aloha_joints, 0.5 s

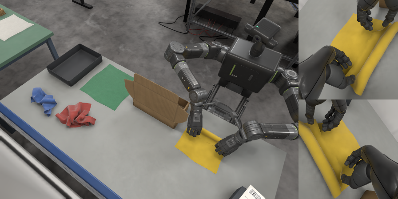R joints -60 146 72 96 90 -54 37, 569 -82 887, -11 0 -99, 88 47 -10, 25, tips 15 27 124, 21 67 125, 4 67 125, -13 67 121, -28 69 109. L joints 101 30 -81 83 89 -76 26, 572 77 887, -31 0 -95, -82 50 27, 25, tips 15 -27 124, 21 -67 125, 4 -67 126, -13 -68 122, -28 -69 110. Torso joints 173. Base. Camera 1171 -32 1883, -51 -31 -80, -55 83 3
[1.771, 0.520, -1.422, 1.442, 1.553, -1.329, 0.446, 0.26, 0.015, -0.027, 0.124, 0.021, -0.067, 0.125, 0.004, -0.067, 0.126, -0.013, -0.068, 0.122, -0.028, -0.069, 0.110, -1.053, 2.550, 1.253, 1.671, 1.562, -0.934, 0.649, 0.26, 0.015, 0.027, 0.124, 0.021, 0.067, 0.125, 0.004, 0.067, 0.125, -0.013, 0.067, 0.121, -0.028, 0.069, 0.109, 0.173, 0.000, 0.000, 0.000]

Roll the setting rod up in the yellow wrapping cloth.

[1.831, 0.640, -1.431, 1.743, 1.432, -1.281, 0.627, 0.27, 0.015, -0.026, 0.124, 0.021, -0.067, 0.125, 0.004, -0.067, 0.126, -0.013, -0.067, 0.121, -0.028, -0.069, 0.110, -0.932, 2.445, 1.223, 1.863, 1.572, -0.929, 0.672, 0.27, 0.015, 0.026, 0.124, 0.021, 0.067, 0.126, 0.004, 0.068, 0.126, -0.013, 0.067, 0.121, -0.028, 0.070, 0.109, 0.173, 0.000, 0.000, 0.000]
